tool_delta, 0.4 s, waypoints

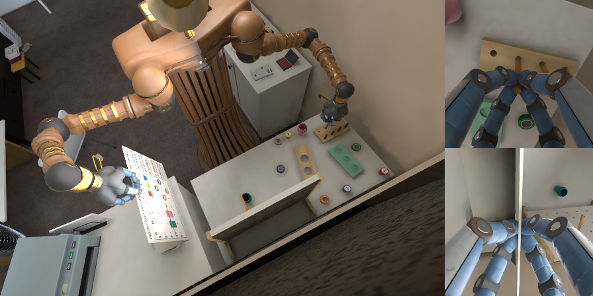R -472 790 210, 19 98 10, 93 -15 -33, 3, tips 0 -11 179, 12 0 178, 0 12 179, -11 -1 178. L 443 1263 711, 0 100 0, 7 0 100, 9, tips 0 12 180, 14 -1 180, 0 -16 180, -14 0 180. Base. Camera 2141, -15 90 41, 99 17 0

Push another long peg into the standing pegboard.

R500500499500500500497t501518489i481489488m490484490r522504485 L500500500500500500491t500494497i493500496m500508496r506500496 B500500500
